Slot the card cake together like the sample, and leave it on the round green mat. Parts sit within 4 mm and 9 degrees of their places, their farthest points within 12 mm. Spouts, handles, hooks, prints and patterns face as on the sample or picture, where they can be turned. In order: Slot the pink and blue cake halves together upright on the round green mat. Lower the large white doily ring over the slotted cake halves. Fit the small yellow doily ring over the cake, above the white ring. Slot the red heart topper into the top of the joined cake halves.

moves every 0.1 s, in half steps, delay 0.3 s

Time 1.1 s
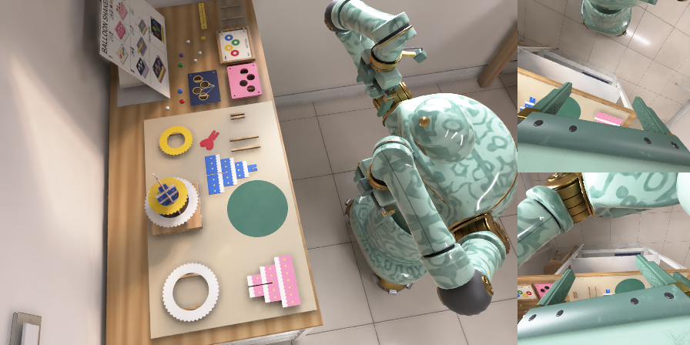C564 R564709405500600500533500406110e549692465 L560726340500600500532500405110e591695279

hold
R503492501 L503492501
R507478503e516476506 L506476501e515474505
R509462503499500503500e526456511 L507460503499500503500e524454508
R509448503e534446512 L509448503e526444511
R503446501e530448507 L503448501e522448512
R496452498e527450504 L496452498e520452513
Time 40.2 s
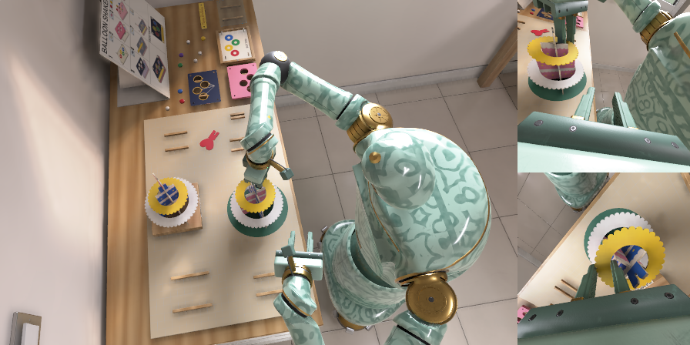C564 R491753365500600499462499408026e503711436 L518741323515549586599490489033e541745218

hold
hold
hold
R501498502500500500510
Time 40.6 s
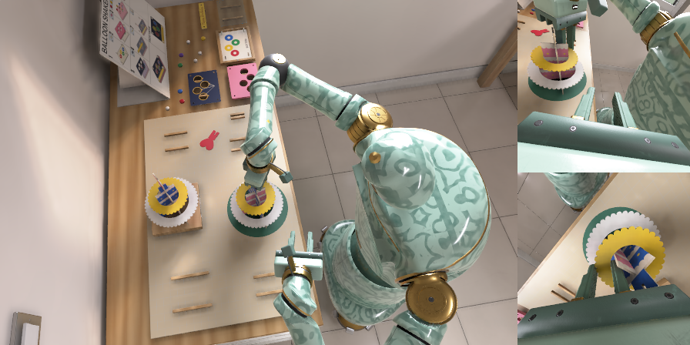C564 R491757365500600499462499407026e502715436 L518741323515549586599490489033e541745218

R501498502500500500503
R501494502
R503490501
R507476510
R510460527500502500500
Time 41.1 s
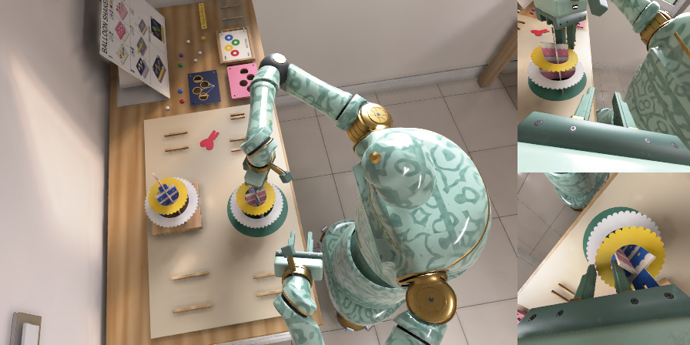C564 R491757365500600499462499407029e503715436 L518741323515549586599490489033e541745218

R507460543500508500500
R496474557500520500500
R479494564500536500500
R460514564502550499500
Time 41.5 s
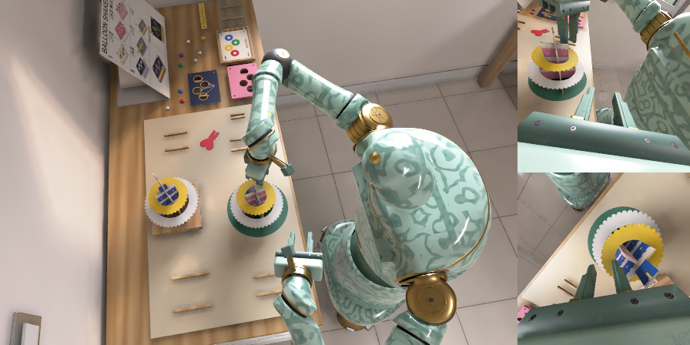C564 R492751369500600499461499408029e504712439 L518741323515549586599490489033e541745218

R448524563502556499500
R444526560500558500500
R444522560500560500500
R445522562501562502500
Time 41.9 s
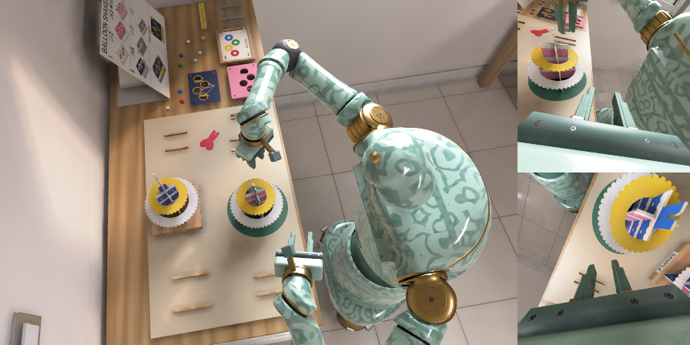C564 R486751382500600499436499423029e511713448 L518741323515549586599490489033e541745218

R444522560503560501500
R444522560500560500500
R445524559500560500500
R445526559501560502500
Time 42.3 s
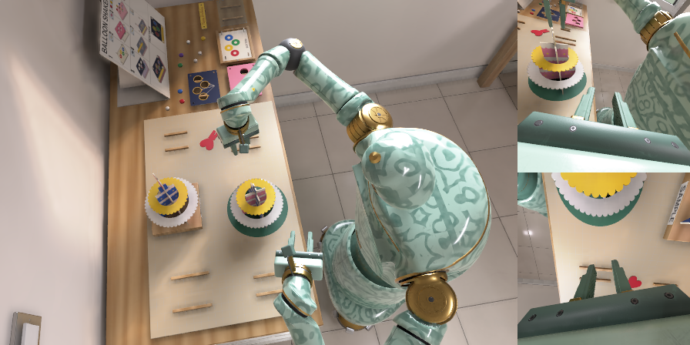C564 R474757395500600499409499458029e515717453 L518741323515549586599490489033e541745218

R446528556503560501500
R446532556503560501500
R449538554500558500500
R455544548501554502500
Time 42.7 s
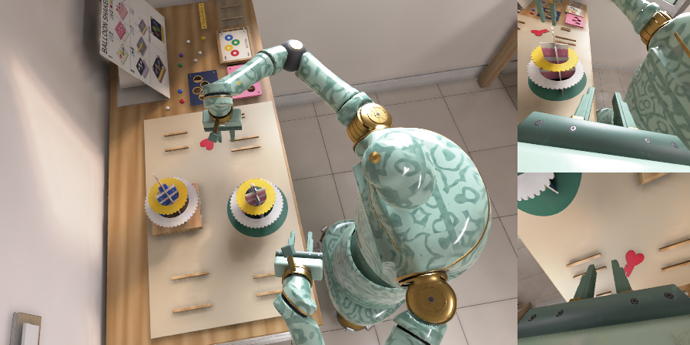C564 R462762408500600499400500502029e516721455 L518741323515549586599490489033e541745218

R465542537501544502500
R476530522501528502500
R488516510501514502500
R498506504
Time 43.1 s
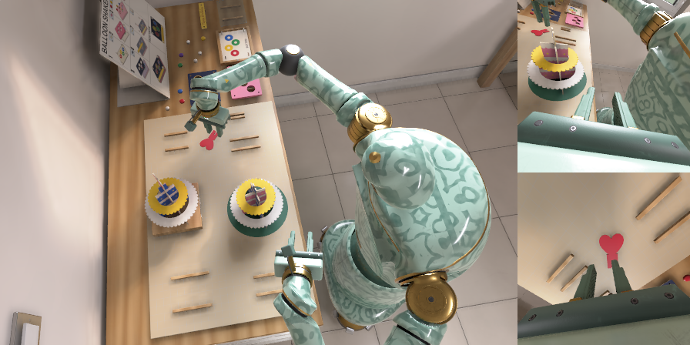C564 R452771419500600500409500542029e515725455 L518741323515549586599490489033e541745218

hold
hold
hold
R500514500500500500517
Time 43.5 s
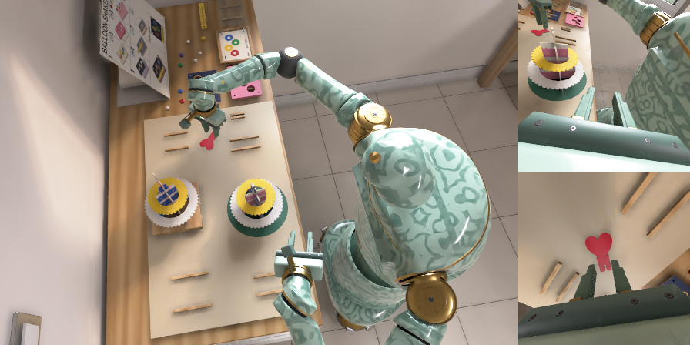C564 R450774422500600500414500550029e514727454 L518741323515549586599490489033e541745218

R500528500
R500530500
R502522499501500502500
R502512499
hold
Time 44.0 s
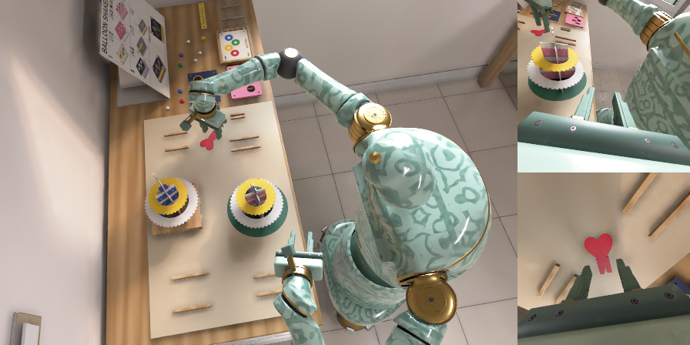C564 R449777422500600500414500550046e514728454 L518741323515549586599490489033e541745218

hold
hold
R501502502500500500460
R501502502500500500460
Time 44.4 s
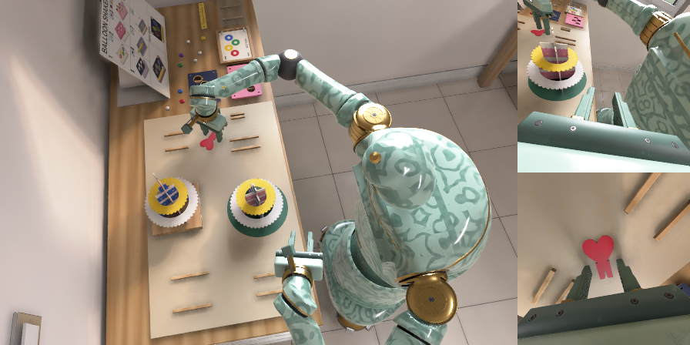C564 R450780421499600501414499550046e514730454 L518741323515549586599490489033e541745218

R500502500500500500461
hold
R500496500
R500488500
R506468491494496502500
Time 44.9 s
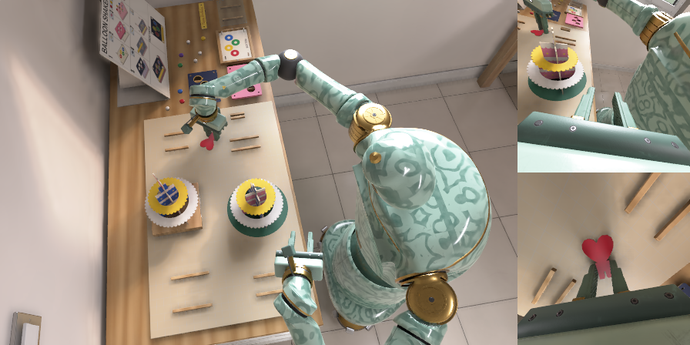C564 R450780421500600500414500551023e514730454 L518741323515549586599490489033e541745218

R514446477485492503500
R524430456472488501500
R533422436461482502500
R538420423452478503500
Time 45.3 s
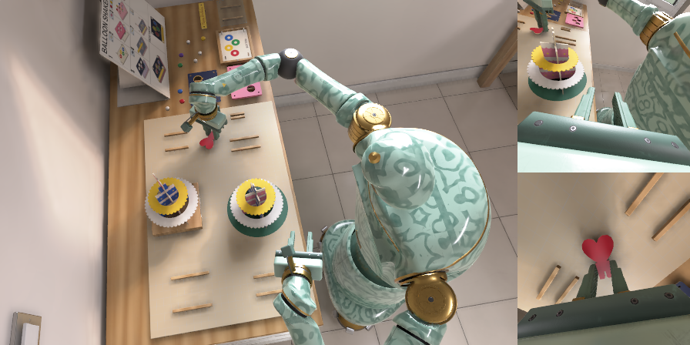C564 R450776420499600497413500549023e515729455 L518741323515549586599490489033e541745218

R544418417446474501500
R546422413444474503500
R547428415444474503500
R547432415442474502500
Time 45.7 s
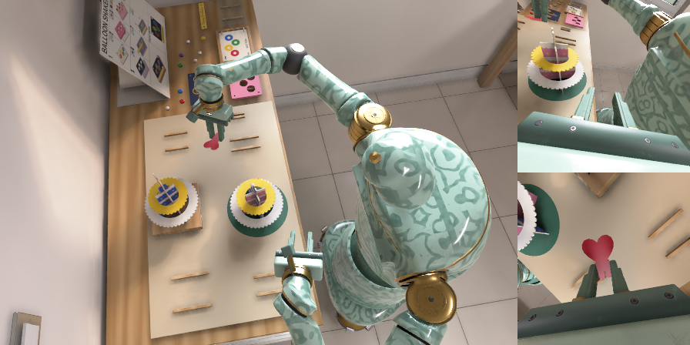C564 R457760406499595468407511535023e518727458 L518741323515549586599490489033e541745218

R548434416442474502500
R548438419442474502500
R548440419442474502500
R547444422442474502500
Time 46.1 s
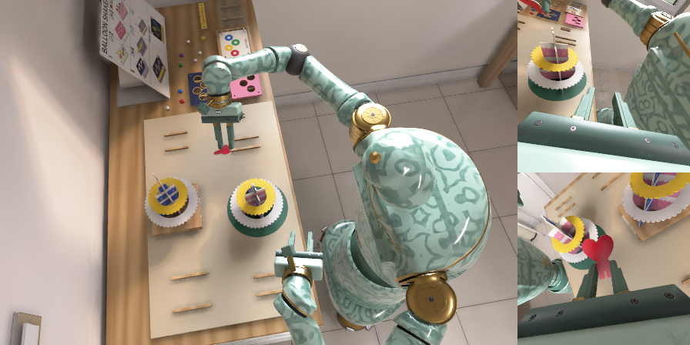C564 R467745388507575434402519510023e520730459 L518741323515549586599490489033e541745218

R548450424442474502500
R546460427442472502500
R544470431443474504500
R539486442449478502500
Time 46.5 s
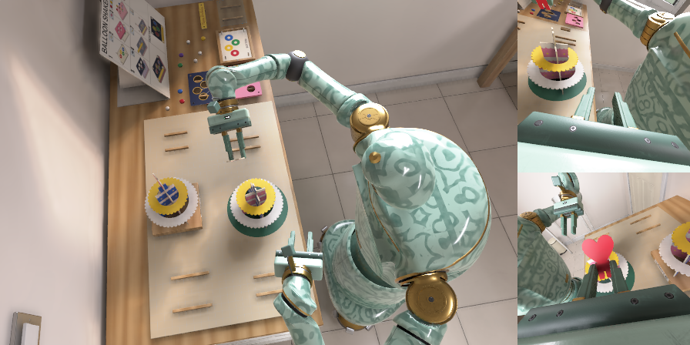C564 R477732371521543412403516484023e520736459 L518741323515549586599490489033e541745218

R529504457460482500500
R520514473474488500500
R508516487488494500500
R505510497
